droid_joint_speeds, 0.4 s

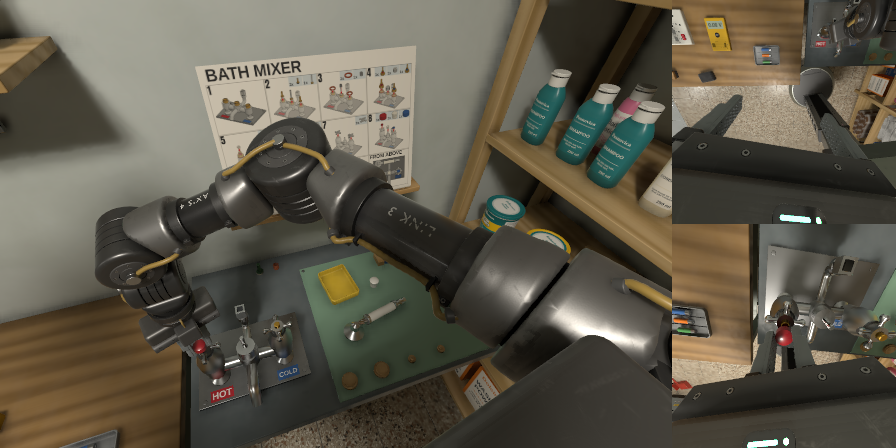R joints 91 -14 -112 73 -69 8 -14, 493 71 179, 0 0 -100, 20 -98 0, 22. L joints 153 36 -122 122 -72 45 146, 400 271 531, 0 0 -100, -39 -92 0, 110. Torso joints 924. Base. Head -27 43. Camera 124 -37 761, 65 -33 -69, -46 -89 0

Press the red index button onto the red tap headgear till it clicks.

[0.00, -0.01, -0.02, -0.06, 0.01, 0.03, -0.05, 0.88, 0.00, 0.00, 0.00, 0.00, 0.00, 0.00, 0.00, 0.00, 0.000, 0.000, 0.000, 0.000, 0.00, 0.00]
